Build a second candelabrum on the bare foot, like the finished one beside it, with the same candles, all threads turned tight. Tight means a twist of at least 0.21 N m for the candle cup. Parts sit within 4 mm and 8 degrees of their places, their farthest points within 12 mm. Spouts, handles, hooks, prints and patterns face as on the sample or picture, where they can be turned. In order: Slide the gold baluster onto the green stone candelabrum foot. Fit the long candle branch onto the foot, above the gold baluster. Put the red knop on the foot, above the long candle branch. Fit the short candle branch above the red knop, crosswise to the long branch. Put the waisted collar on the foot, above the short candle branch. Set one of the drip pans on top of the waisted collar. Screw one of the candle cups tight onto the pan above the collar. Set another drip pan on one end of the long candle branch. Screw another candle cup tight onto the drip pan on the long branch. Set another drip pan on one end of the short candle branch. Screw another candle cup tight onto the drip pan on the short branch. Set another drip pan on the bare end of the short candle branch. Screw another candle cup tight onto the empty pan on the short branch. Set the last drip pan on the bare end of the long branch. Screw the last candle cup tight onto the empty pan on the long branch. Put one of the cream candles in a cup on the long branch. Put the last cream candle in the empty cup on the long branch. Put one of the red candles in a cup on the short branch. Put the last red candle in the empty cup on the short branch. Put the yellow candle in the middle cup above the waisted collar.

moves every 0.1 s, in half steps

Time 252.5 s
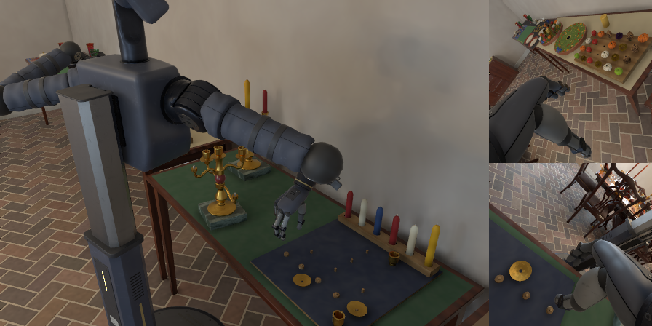C526 R532685494497600498424496435062t515508624i524585625m507585625r490540566l478539559e541600447 L340615641500600500519500402096t515512623i521394624m504394625r487393622l472396602e304591551

R533594437502480499500
R530590440502480499500
R525576450500484497500
R519562463499488498500
R510542478
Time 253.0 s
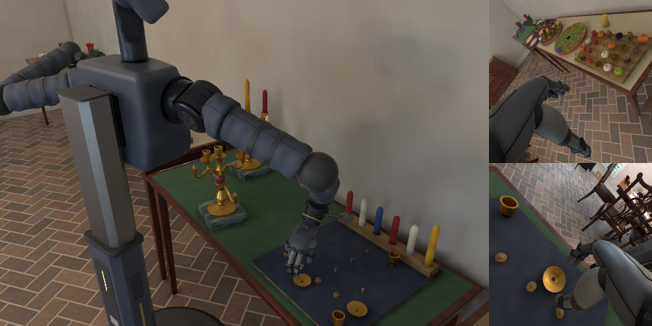C526 R539706481497600498434497425062t515508624i524585625m507585625r490540566l478539559e539606448 L340615641500600500519500402096t515512623i521394624m504394625r487393622l472396602e305591551

R505526488502496499500
R503512495
hold
hold
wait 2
R498508501
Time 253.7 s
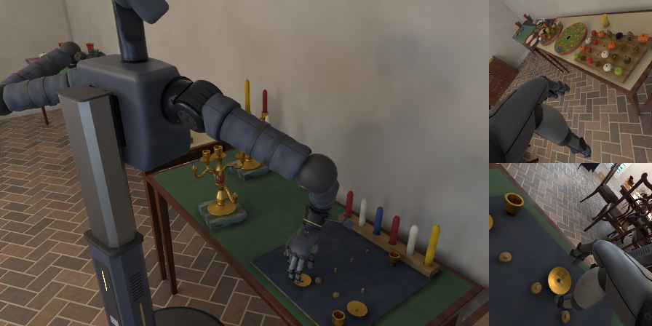C526 R539708480498600499435498424062t515508624i524585625m507585625r490540566l478539559e539607448 L340615641500600500519500402096t515512623i521394624m504394625r487393622l472396602e304591551

R498516501
R500522500
R500524500
R498524501
R500518500
